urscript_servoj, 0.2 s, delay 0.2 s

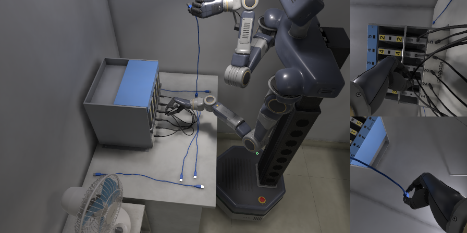R joints -59 84 16 120 -58 -98 -110, 446 -140 650, 77 -60 -21, 62 79 2, 2, tips 15 34 124, 16 59 126, 7 44 66, -10 42 60, -21 41 54. L joints -25 10 -20 77 -76 -45 38, 553 9 129, 71 45 -54, -69 58 -43, 0, tips 15 -37 124, 16 -58 125, 7 -45 63, -10 -43 56, -22 -42 51. Torso joints 631. Base. Camera 391 948 1234, 8 -63 -77, -99 -11 -2
servoj([-1.0255, 1.4598, 0.2778, 2.0868, -1.0168, -1.7091, -1.9122]) # right
rq_move(249) # right
set_thumb([0.015, 0.034, 0.124]) # right
set_index([0.016, 0.059, 0.126]) # right
set_middle([0.007, 0.044, 0.066]) # right
set_ring([-0.010, 0.042, 0.060]) # right
set_little([-0.021, 0.041, 0.054]) # right
servoj([-0.4329, 0.1720, -0.3487, 1.3484, -1.3301, -0.7873, 0.6617]) # left
rq_move(254) # left
set_thumb([0.015, -0.037, 0.124]) # left
set_index([0.016, -0.058, 0.125]) # left
set_middle([0.007, -0.045, 0.063]) # left
set_ring([-0.010, -0.043, 0.056]) # left
set_little([-0.022, -0.042, 0.051]) # left
set_torso([0.631])
set_base([0.000, 0.000, 0.0000])

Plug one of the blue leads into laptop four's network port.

rq_move(255) # right
set_thumb([0.016, 0.040, 0.123]) # right
set_index([0.017, 0.052, 0.124]) # right
set_little([-0.021, 0.041, 0.053]) # right
rq_move(255) # left
set_thumb([0.016, -0.048, 0.120]) # left
set_index([0.018, -0.047, 0.121]) # left
set_ring([-0.010, -0.042, 0.056]) # left
set_little([-0.021, -0.042, 0.051]) # left
